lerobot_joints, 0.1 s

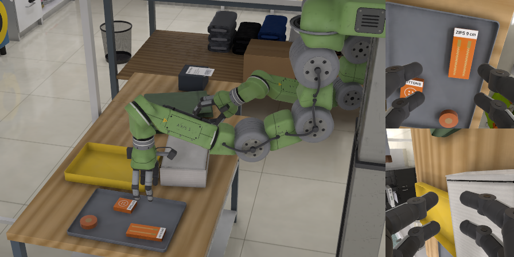R joints -19 -45 34 116 143 66 5, 456 -135 153, 79 -1 -61, -61 0 -79, 22, tips 18 -19 147, 18 19 147, -18 19 147, -18 -19 147. L joints 13 -4 59 58 60 -148 -36, 510 303 151, 0 0 -100, -12 99 0, 58, tips 19 37 147, 18 -37 147, -18 -37 147, -18 37 147. Torso joints 747. Base. Camera 40 1584 1141, 22 -84 -50, -97 -25 -1
{"right_j1.pos": -19.1, "right_j2.pos": -45.2, "right_j3.pos": 34.0, "right_j4.pos": 116.2, "right_j5.pos": 143.3, "right_j6.pos": 65.6, "right_j7.pos": 5.3, "right_grip.pos": 18, "right_thumb_x.pos": 18.4, "right_thumb_y.pos": -19.3, "right_thumb_z.pos": 146.7, "right_index_x.pos": 18.4, "right_index_y.pos": 18.9, "right_index_z.pos": 146.5, "right_middle_x.pos": -18.4, "right_middle_y.pos": 19.0, "right_middle_z.pos": 146.7, "right_ring_x.pos": -18.4, "right_ring_y.pos": -19.3, "right_ring_z.pos": 146.5, "left_j1.pos": 13.3, "left_j2.pos": -4.1, "left_j3.pos": 59.0, "left_j4.pos": 57.9, "left_j5.pos": 60.4, "left_j6.pos": -148.4, "left_j7.pos": -35.9, "left_grip.pos": 46, "left_thumb_x.pos": 18.8, "left_thumb_y.pos": 37.1, "left_thumb_z.pos": 146.6, "left_index_x.pos": 18.4, "left_index_y.pos": -37.1, "left_index_z.pos": 146.6, "left_middle_x.pos": -18.4, "left_middle_y.pos": -36.5, "left_middle_z.pos": 146.6, "left_ring_x.pos": -18.4, "left_ring_y.pos": 36.8, "left_ring_z.pos": 146.7, "t1.pos": 747.3, "forward.pos": 0.0, "left.pos": 0.0, "turn_left.pos": 0.0}

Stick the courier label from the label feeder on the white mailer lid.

{"right_j1.pos": -18.2, "right_j2.pos": -45.4, "right_j3.pos": 33.9, "right_j4.pos": 116.3, "right_j5.pos": 144.3, "right_j6.pos": 65.1, "right_j7.pos": 4.6, "right_grip.pos": 18, "right_thumb_x.pos": 18.4, "right_thumb_y.pos": -18.7, "right_thumb_z.pos": 146.3, "right_index_x.pos": 18.4, "right_index_y.pos": 19.3, "right_index_z.pos": 146.6, "right_middle_x.pos": -18.4, "right_middle_y.pos": 19.8, "right_middle_z.pos": 146.6, "right_ring_x.pos": -18.4, "right_ring_y.pos": -19.6, "right_ring_z.pos": 146.7, "left_j1.pos": 12.9, "left_j2.pos": -4.3, "left_j3.pos": 59.4, "left_j4.pos": 57.9, "left_j5.pos": 60.3, "left_j6.pos": -148.6, "left_j7.pos": -35.4, "left_grip.pos": 46, "left_thumb_x.pos": 18.8, "left_thumb_y.pos": 36.9, "left_thumb_z.pos": 146.6, "left_index_x.pos": 18.4, "left_index_y.pos": -36.9, "left_index_z.pos": 146.7, "left_middle_x.pos": -18.4, "left_middle_y.pos": -36.9, "left_middle_z.pos": 146.7, "left_ring_x.pos": -18.4, "left_ring_y.pos": 37.2, "left_ring_z.pos": 146.8, "t1.pos": 747.3, "forward.pos": -0.5, "left.pos": -22.4, "turn_left.pos": 0.0}
